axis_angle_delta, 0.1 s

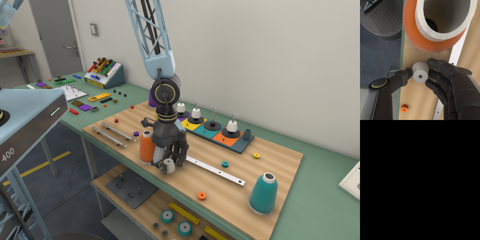R 515 137 39, 1 0 -100, 55 83 0, 36, tips 0 -30 175, 30 26 177, 0 30 178, -30 26 177. Base. Camera 531 -416 526, 3 87 -49, 100 -3 2

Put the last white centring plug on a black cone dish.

position: 1.9 2.5 2.6; rotation: 0.05 -0.02 1.00 0.3; gripper: 2.1; thumb: 0.0 0.7 -0.2; index: 0.0 0.0 0.0; middle: 0.0 -0.7 -0.1; ring: 0.0 0.0 0.0
base: 0.0 0.0 0.0
